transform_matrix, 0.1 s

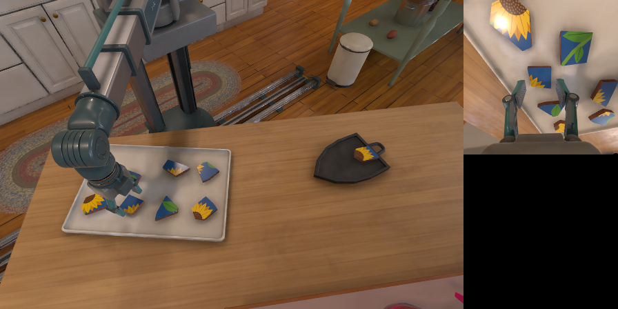R 634 -435 47, 0 0 -100, -47 88 0, 56. Camera 1007 -381 627, -45 35 -82, 62 78 -1
matrix: -0.884 -0.467 0.000 0.634 -0.467 0.884 0.000 -0.435 0.000 0.000 -1.000 0.047; gripper: 0.056

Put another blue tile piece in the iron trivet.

matrix: -0.884 -0.467 -0.001 0.635 -0.467 0.884 0.000 -0.435 0.001 0.000 -1.000 0.041
